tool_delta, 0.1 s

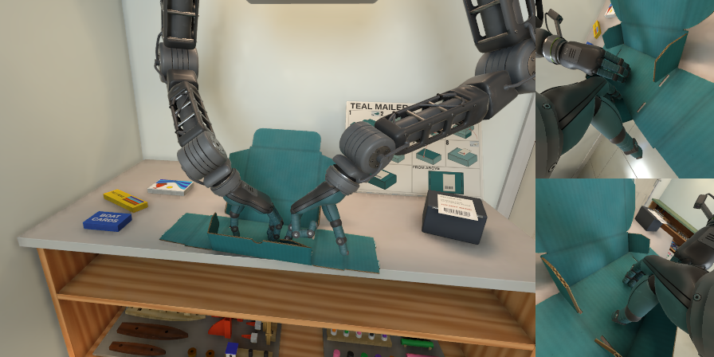R -26 368 607, -3 100 8, 99 2 12, 62, tips 15 9 124, 21 85 125, 4 86 125, -13 86 122. L 99 346 520, 6 96 -27, 90 -16 -39, 73, tips 15 12 123, 15 -108 123, 6 -44 74, -10 -40 66. Base. Camera 387, 1 36 93, 100 -2 0

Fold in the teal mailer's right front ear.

R502496512505502501504t500500500i500500500m498507503r501500500 L497499502500499500499t500500500i500502501m500500501r500500500 B500500500
